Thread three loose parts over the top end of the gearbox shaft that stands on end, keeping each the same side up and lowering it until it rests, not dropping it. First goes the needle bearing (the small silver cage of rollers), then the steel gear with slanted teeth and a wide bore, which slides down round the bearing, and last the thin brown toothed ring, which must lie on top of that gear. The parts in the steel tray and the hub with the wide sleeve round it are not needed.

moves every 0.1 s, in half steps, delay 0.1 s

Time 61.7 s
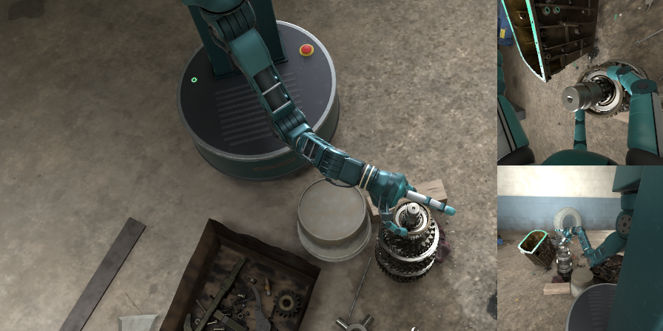C564 R540860374562572469435569531129t500388637i547527656m454526654e463866445

R500510500
R500510500
R500510500
R500510500
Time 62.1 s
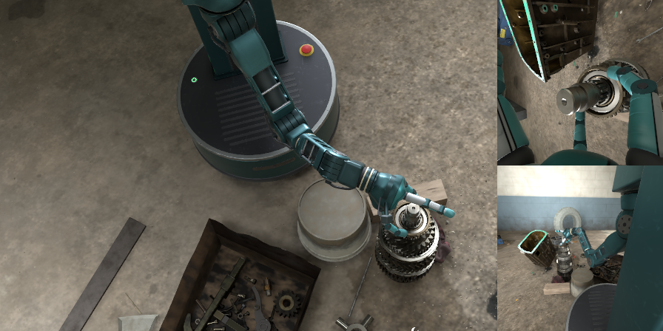C564 R540862374562572469435570531129t500388637i547527656m454526654e462867445

R500510500
R500508500
R500506500
R500506500
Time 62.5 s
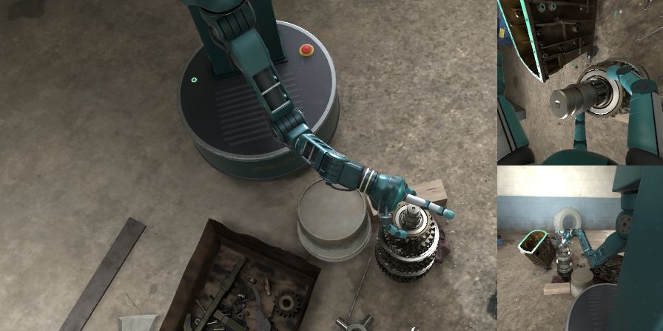C564 R540864374563572469436570531129t500388637i547527656m454526654e462868446

R500508500
R500510500
R500500500
hold
hold
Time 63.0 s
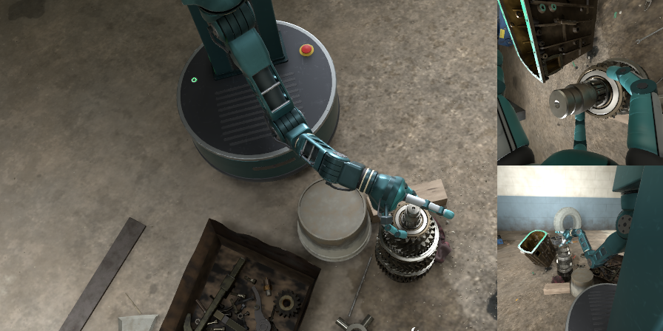C564 R540864374562572469435570531129t500388637i547527656m454527654e462868446

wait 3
Rt500497497i509505500m490506500
Ri516509498m482511498
Rt500498498i521512496m478513496
Rt500502500i522513494m486508498
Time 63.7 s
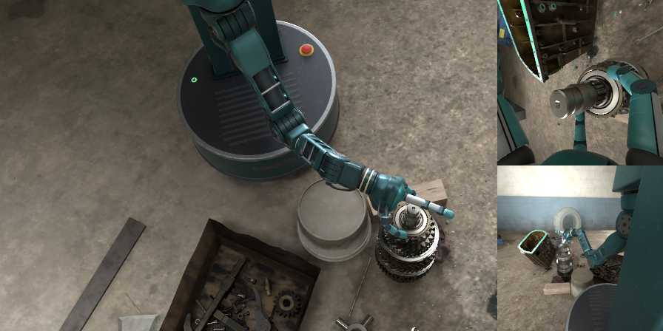C564 R540864374562572469435570531146t500386634i556532655m443533654e462868446

R500500500t500502501i506503498m498501500
Ri496498500m505497501
Ri491495501
hold
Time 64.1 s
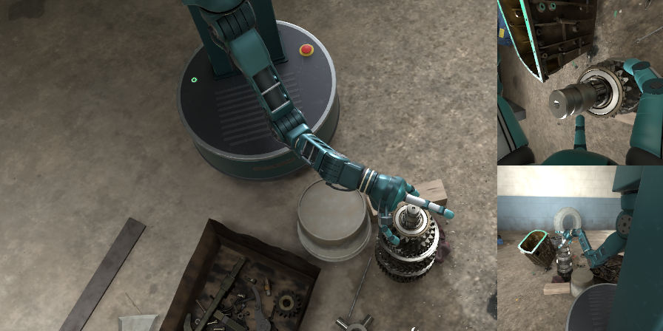C564 R540864374562572469435570531148t500388635i565537652m438536653e462868446

hold
hold
R487484506t500517511i509505500m491505499
R474466512t500528517i513507500m487507499
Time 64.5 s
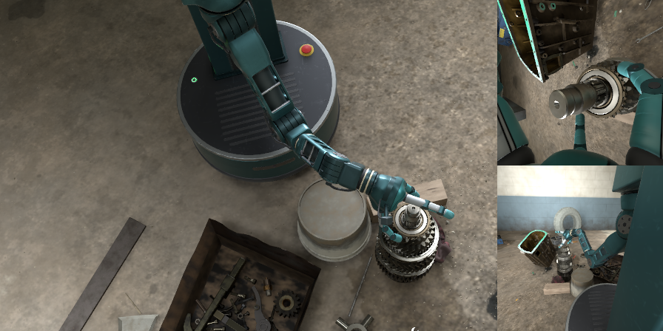C564 R539864374562572469435570531148t500388635i561535652m439535653e462868446

R461448518
R452438523
R446428526
R441422528t500501501m500500501
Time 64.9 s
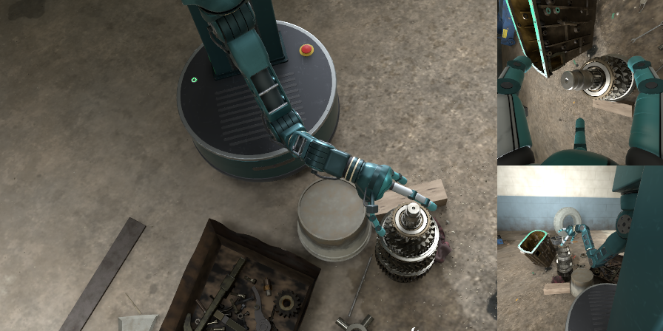C564 R529850379563571469436570531148t500415652i573542652m427542652e459867444

R443424528
R450434525
R461448520
R472460514
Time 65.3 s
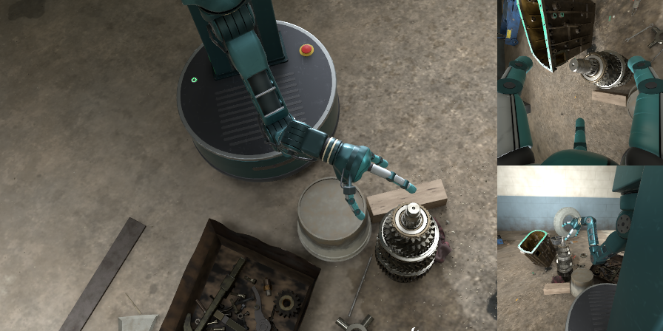C564 R519837384563571469436570531148t500416652i573542652m427542653e457865440

R485478506
R496492501
hold
hold
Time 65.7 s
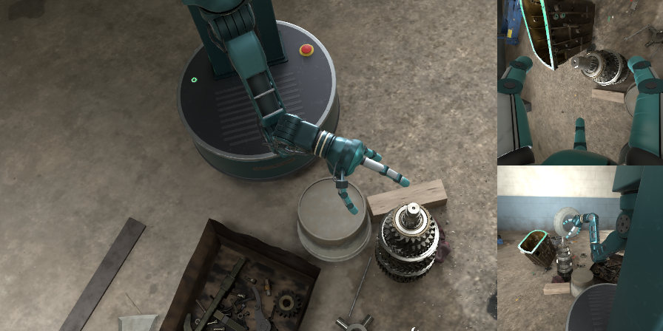C564 R516833385562572469436570531148t500416652i573542652m427542653e457863437

hold
hold
hold
hold
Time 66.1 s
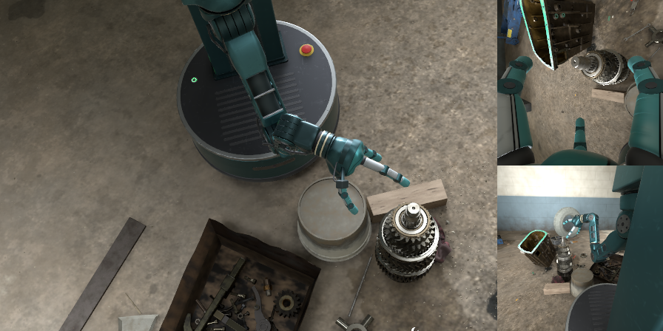C564 R516833385562572469435570531148t500416652i573542652m427542653e457863437

hold
hold
hold
hold
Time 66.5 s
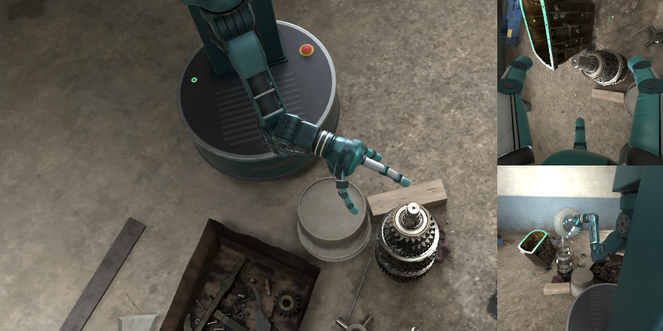C564 R516833385562572469435570531148t500416652i573542652m427542653e457863437

done
